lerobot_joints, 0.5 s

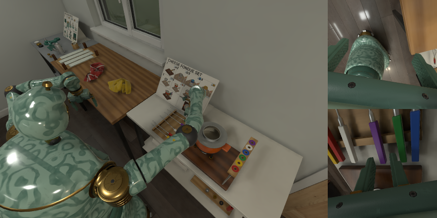R joints 103 32 -93 45 143 -129 -12, 612 -338 69, -29 1 -96, 91 -29 -28, 25. L joints 112 70 -88 127 -121 118 -122, 417 297 138, -1 -1 -100, 65 -76 0, 110. Torso joints 216. Base. Camera 59 -458 824, 59 31 -75, 43 -90 -4
{"right_j1.pos": 102.7, "right_j2.pos": 31.7, "right_j3.pos": -93.4, "right_j4.pos": 45.5, "right_j5.pos": 143.1, "right_j6.pos": -128.9, "right_j7.pos": -12.4, "right_grip.pos": 23, "left_j1.pos": 111.9, "left_j2.pos": 69.6, "left_j3.pos": -88.0, "left_j4.pos": 126.5, "left_j5.pos": -121.2, "left_j6.pos": 118.0, "left_j7.pos": -121.9, "left_grip.pos": 100, "t1.pos": 215.5, "forward.pos": 0.0, "left.pos": 0.0, "turn_left.pos": 0.0}

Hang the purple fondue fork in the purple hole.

{"right_j1.pos": 98.7, "right_j2.pos": 34.7, "right_j3.pos": -92.5, "right_j4.pos": 51.7, "right_j5.pos": 138.3, "right_j6.pos": -123.2, "right_j7.pos": -12.9, "right_grip.pos": 23, "left_j1.pos": 111.9, "left_j2.pos": 69.7, "left_j3.pos": -88.0, "left_j4.pos": 126.5, "left_j5.pos": -121.2, "left_j6.pos": 118.0, "left_j7.pos": -121.9, "left_grip.pos": 100, "t1.pos": 215.5, "forward.pos": 0.2, "left.pos": 0.0, "turn_left.pos": 0.0}
